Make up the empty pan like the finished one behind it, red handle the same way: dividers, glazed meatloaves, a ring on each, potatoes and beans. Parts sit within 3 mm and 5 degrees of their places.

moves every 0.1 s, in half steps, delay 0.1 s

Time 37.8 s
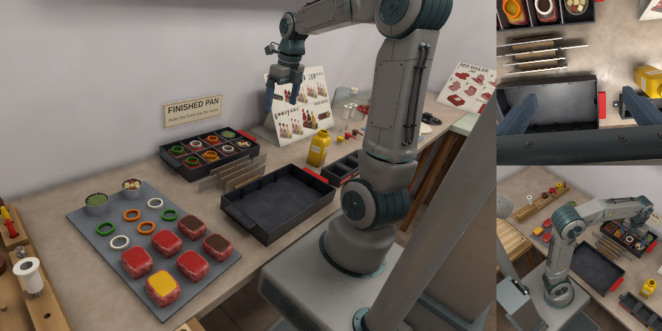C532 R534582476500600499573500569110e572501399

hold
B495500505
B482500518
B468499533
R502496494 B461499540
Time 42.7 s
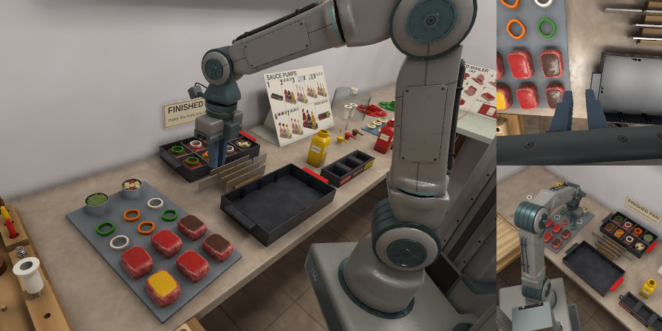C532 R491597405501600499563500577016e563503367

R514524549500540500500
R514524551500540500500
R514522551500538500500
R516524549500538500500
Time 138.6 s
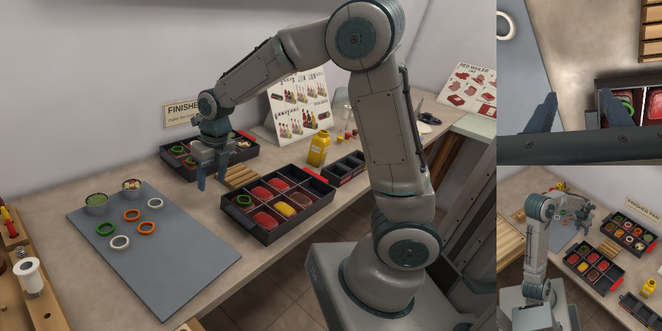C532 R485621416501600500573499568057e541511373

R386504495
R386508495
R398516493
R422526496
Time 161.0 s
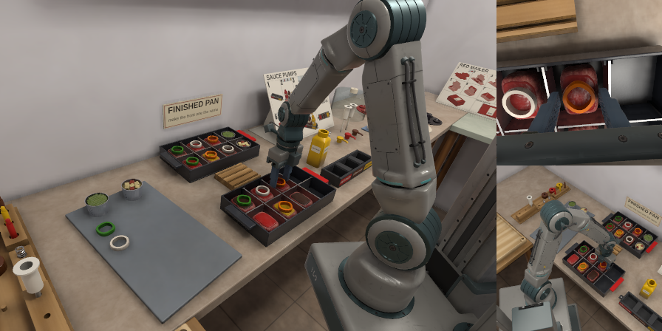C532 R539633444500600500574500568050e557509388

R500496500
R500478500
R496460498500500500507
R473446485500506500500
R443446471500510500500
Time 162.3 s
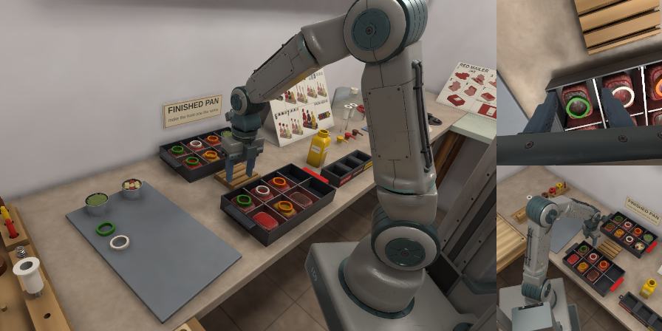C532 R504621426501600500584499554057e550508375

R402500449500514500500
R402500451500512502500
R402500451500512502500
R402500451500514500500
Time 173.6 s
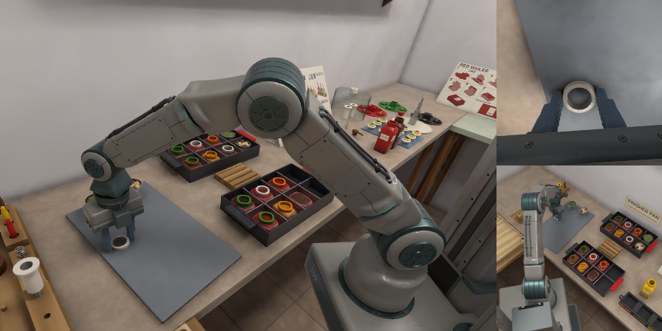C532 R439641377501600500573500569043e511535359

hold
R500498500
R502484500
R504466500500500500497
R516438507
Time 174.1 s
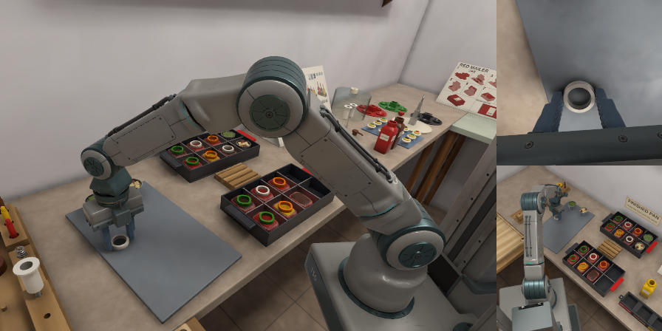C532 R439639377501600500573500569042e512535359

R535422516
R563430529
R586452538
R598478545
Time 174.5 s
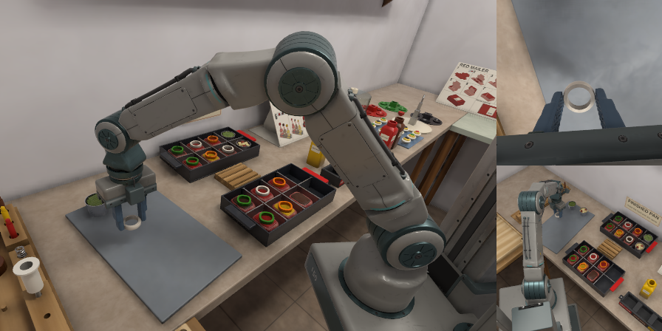C532 R448625381500600500573500569041e520525360

R602492547
R604498545
R604498547
R604500547
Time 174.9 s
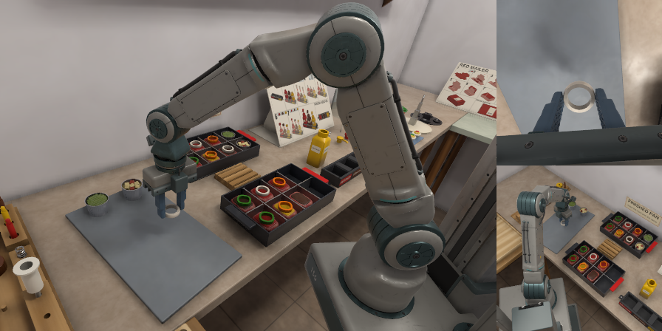C532 R469623390500600499573500569041e534514363

R604500547
R604500545
R604500545
R604500547
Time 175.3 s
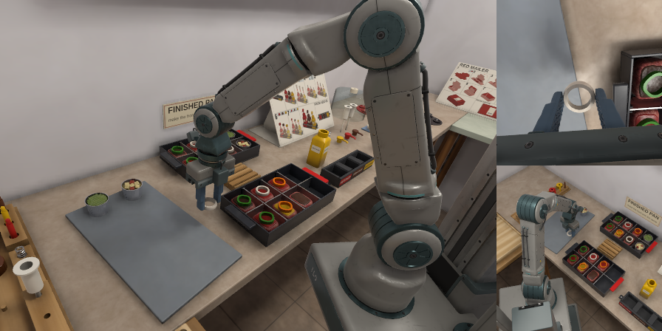C532 R491623399500600499573500569041e547508366

R602500547
R602500547
R604500547
R604498547502502500500
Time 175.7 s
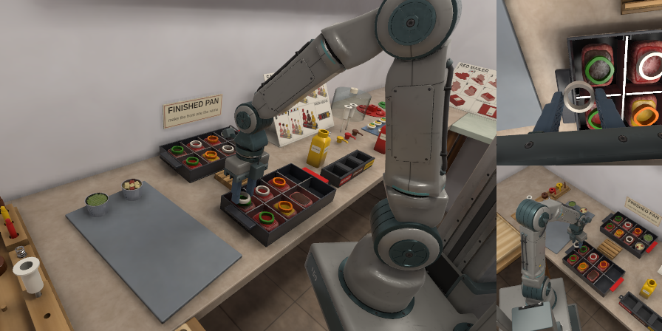C532 R512623409500600499573500569041e559504368

R604498547
R604500545
R604502547
R604504547
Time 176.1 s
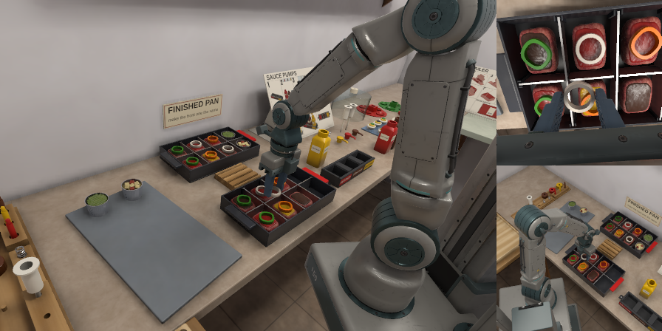C532 R534623419500600500573501568041e570501369

R600508545
R580518536
R557526527500500498500
R529520515
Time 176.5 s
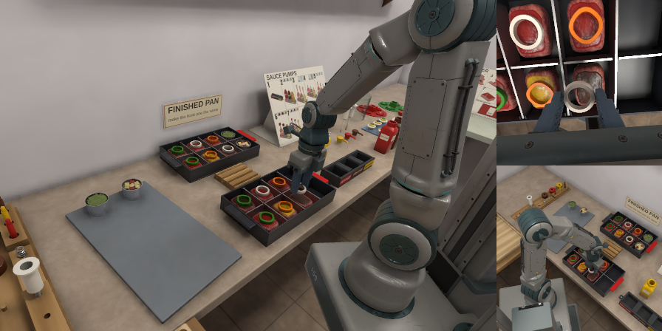C532 R552625427499600500573501568041e574501371

R512508505
hold
hold
R498514500
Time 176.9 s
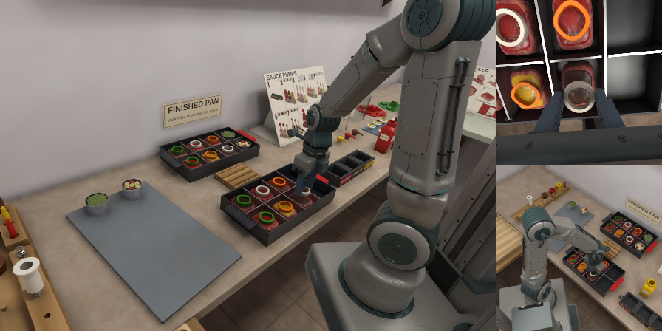C532 R555627428500600500573500568041e572501374

R500528498
R500530498
R500522500
R500512500
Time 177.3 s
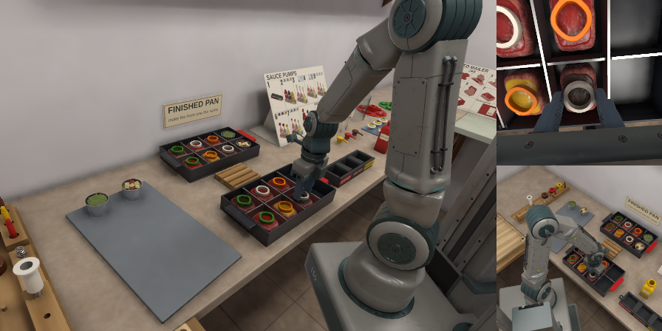C532 R555632428500600499573500568041e569503376

hold
hold
R500500500500500500509
hold
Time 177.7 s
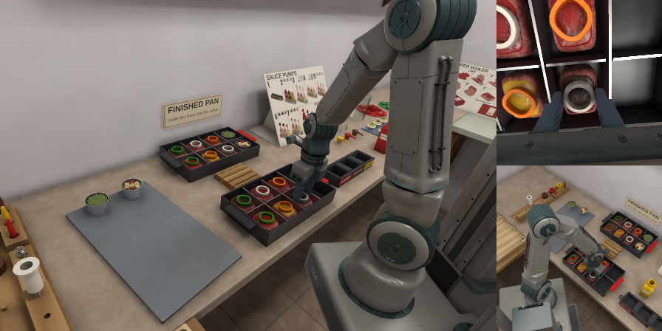C532 R555633428500600500573500568041e568503378

hold
hold
R500496498
R502480498
R496460500500498500520
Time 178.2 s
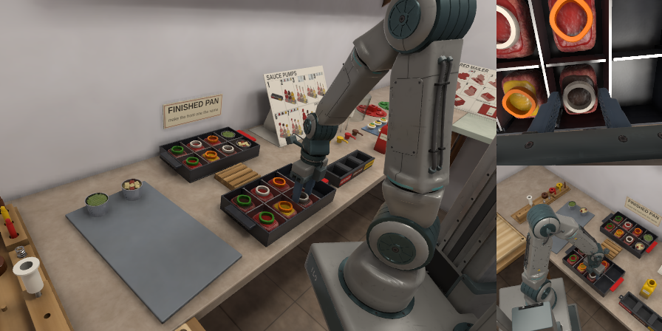C532 R555633428500600500573500568050e568503377

R464446498500488500500
R430446497500478500500
R402462495500474500500
R390482497500472500500
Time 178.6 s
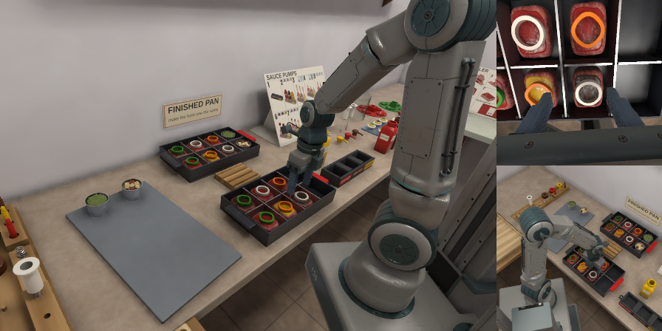C532 R548623427500600500567500574070e573501372

R382496494498472500500
R380500494498472500500
R382500494500472500500
R384500495500472502500
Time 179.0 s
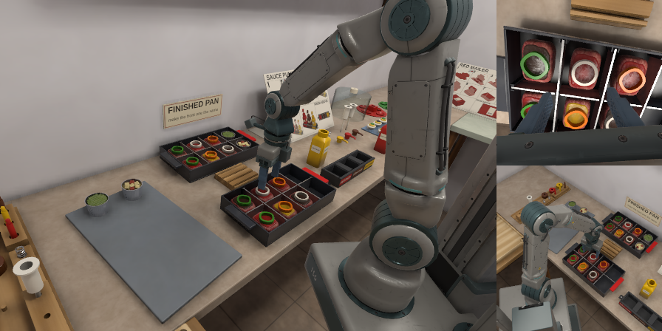C532 R525621426501600499551500586070e562503373

R384500495500472502500
R384500497500472502500
R382500496500472500500
R384500495500472500500
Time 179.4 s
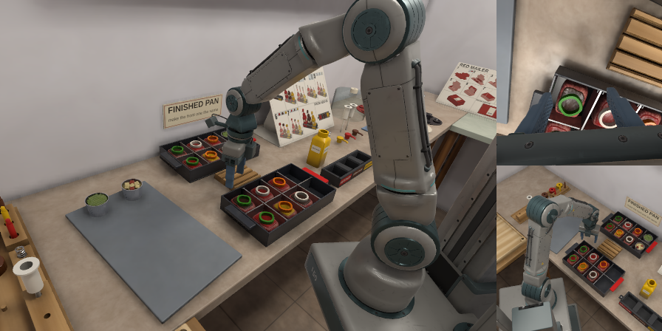C532 R500621425501600499533501594070e549508376

R384500495500472502500
R384500495500472502500
R384500495500472502500
R384500495502472500500
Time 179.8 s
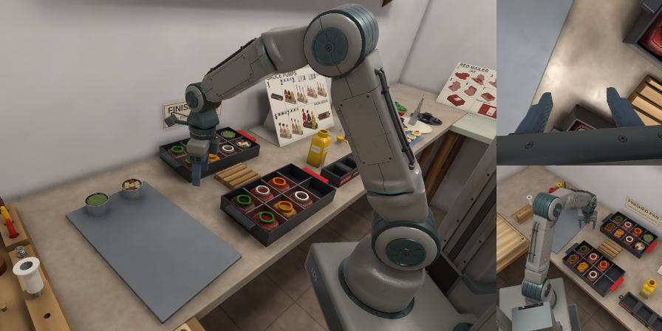C532 R476621424501600499513501599070e536516379

R384500495502472500500
R384502497500472502500
R384506497500472502500
R388510497500474502500
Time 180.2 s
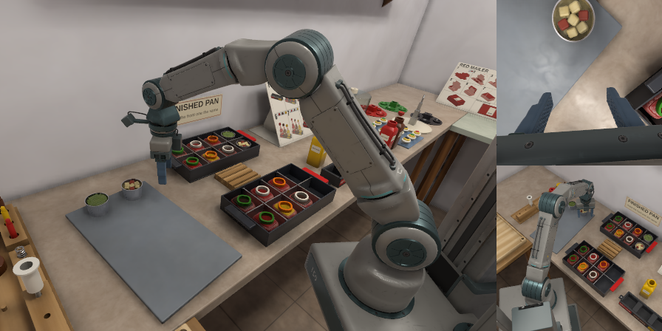C532 R452621423501600499493501600070e522528383

R408520496500478500500
R436528499500482502500
R468520500500490502500
R488506501502496502500
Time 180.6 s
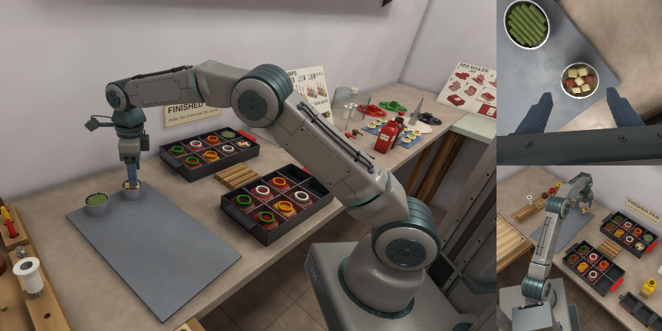C532 R433625423502600499477501597070e510545387

R498500500
hold
R500502500500500500496
R502510498
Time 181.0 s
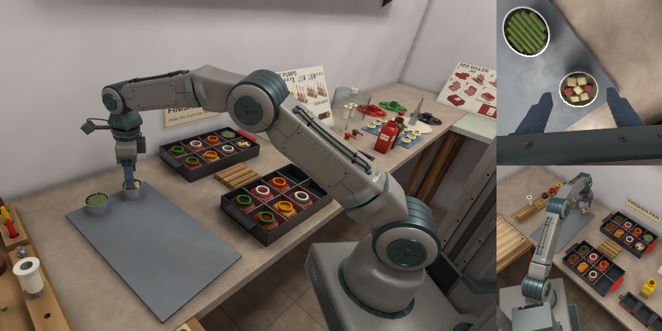C532 R432627423501600500475500597070e509546387

R502524496
R502536496
R500540500
R500530500
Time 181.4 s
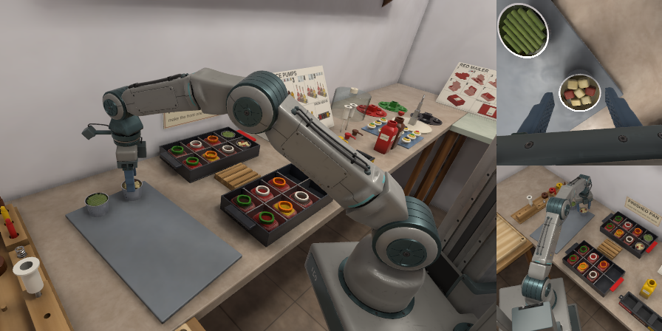C532 R432631422501600500475500597066e508547387

R500516500500502500497
R500504500500500500497
R500500500500500500500
R500500500
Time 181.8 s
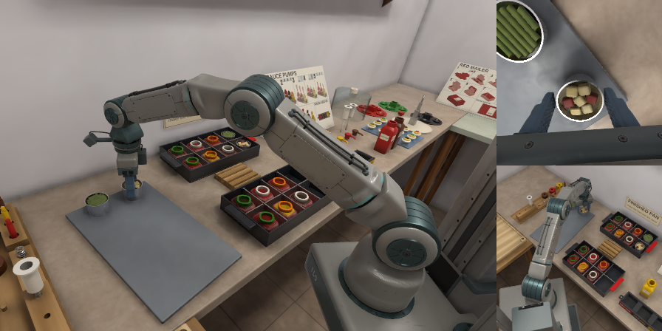C532 R432635422501600500475501597063e507549387

R500500500500500500496
hold
R500500500500500500496
hold
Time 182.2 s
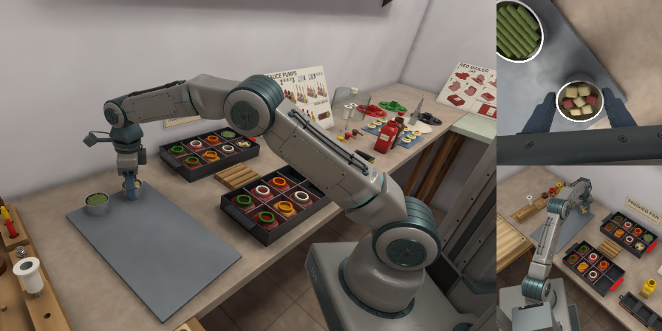C532 R432635422501600500475501597059e507549387

R500500500500500500496
hold
R500496500500500500496
R502484500500500500505
R504466500
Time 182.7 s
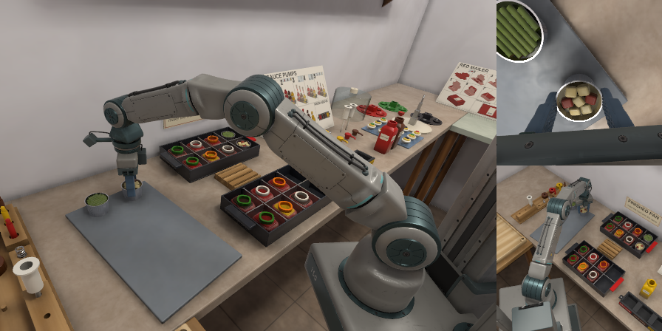C532 R432635422501600500475501597054e507549387

R518438503500502502500
R538420506
R568428509500502500500
R592452512500502498500
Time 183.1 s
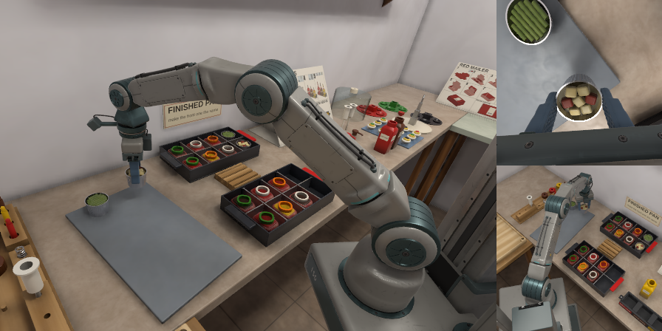C532 R437622423500600500476500597054e512541386

R607478515
R611490515498502500500
R613498515498504500500
R611498515
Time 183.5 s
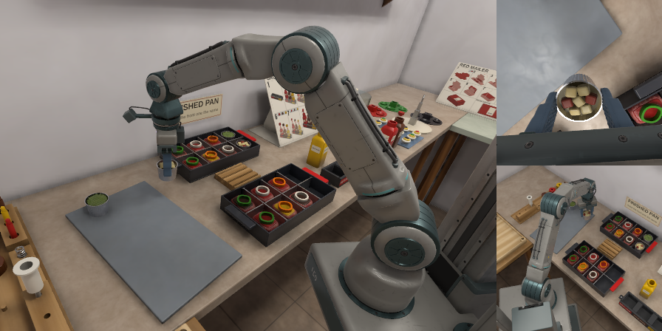C532 R459617426500600499477501597054e526525384

R611500517500502498500
R611500517500502498500
R611500515
R611498515500502500500
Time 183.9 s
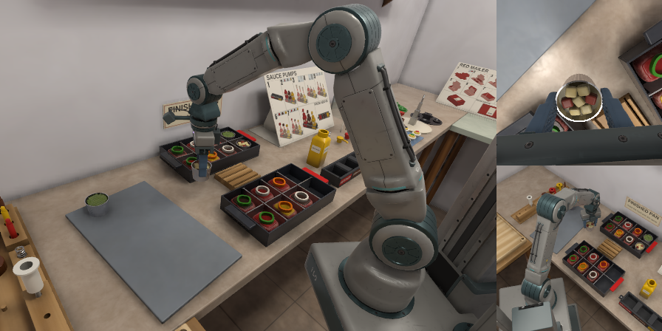C532 R482618429500600499479501598054e540515383

R613498515500504500500
R613498517
R611500515500502498500
R611500515500502498500
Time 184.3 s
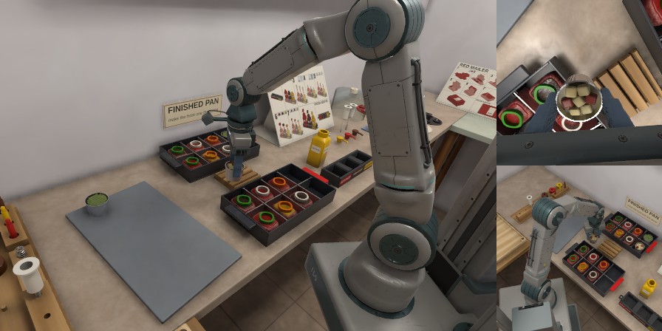C532 R505617433500600499481501598054e553508381

R611500515
R611498517500502500500
R613498517500504500500
R613498515
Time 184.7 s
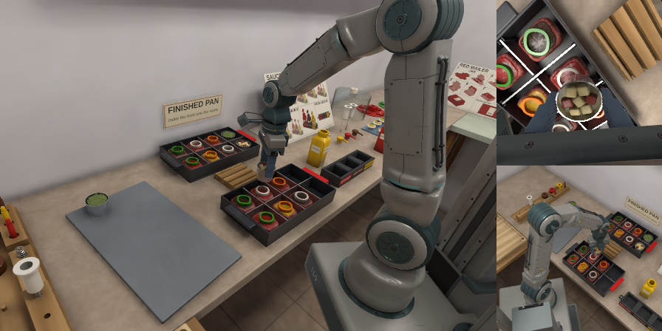C532 R529617436500600499483501598054e565504378

R613500515
R611500515500502498500
R611504517
R607508515500504498500
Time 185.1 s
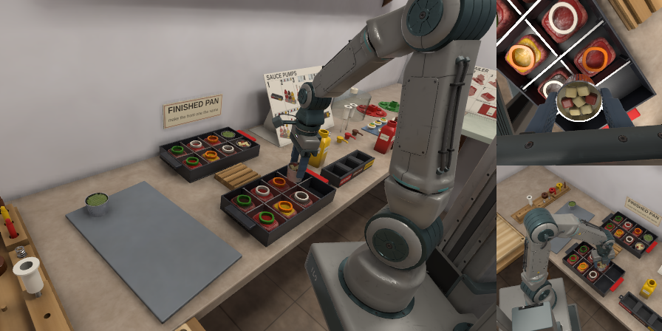C532 R552617439500600499484501599054e574502376

R587518514
R564526509
R532520506
hold
